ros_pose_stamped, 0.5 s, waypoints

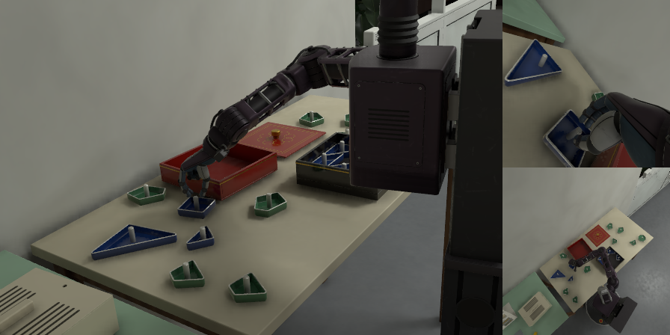R 551 -124 52, 5 1 -100, 99 16 5, 19, tips 13 23 105, 20 55 105, 5 55 106, -8 33 56, -18 34 49. Base. Camera -145 999 673, 40 -83 -40, -91 -40 -8
pose: {position: {x: 0.5510, y: -0.1239, z: 0.0523}, orientation: {x: 0.648, y: 0.761, z: 0.020, w: 0.017}}
gripper: {position: 0.0192}
thumb: {thumb_x: 0.0129, thumb_y: 0.0233, thumb_z: 0.1047}
index: {index_x: 0.0201, index_y: 0.0549, index_z: 0.1051}
middle: {middle_x: 0.0049, middle_y: 0.0554, middle_z: 0.1057}
ring: {ring_x: -0.0083, ring_y: 0.0334, ring_z: 0.0558}
little: {little_x: -0.0182, little_y: 0.0335, little_z: 0.0491}
base: {forward: 0.0000, left: 0.0000, turn_left: 0.000}

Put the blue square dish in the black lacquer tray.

pose: {position: {x: 0.5513, y: -0.1243, z: 0.0349}, orientation: {x: 0.649, y: 0.761, z: 0.020, w: 0.017}}
gripper: {position: 0.0193}
thumb: {thumb_x: 0.0130, thumb_y: 0.0232, thumb_z: 0.1047}
index: {index_x: 0.0201, index_y: 0.0548, index_z: 0.1051}
middle: {middle_x: 0.0049, middle_y: 0.0556, middle_z: 0.1058}
ring: {ring_x: -0.0083, ring_y: 0.0333, ring_z: 0.0558}
little: {little_x: -0.0181, little_y: 0.0336, little_z: 0.0492}
base: {forward: 0.0000, left: 0.0001, turn_left: 0.000}
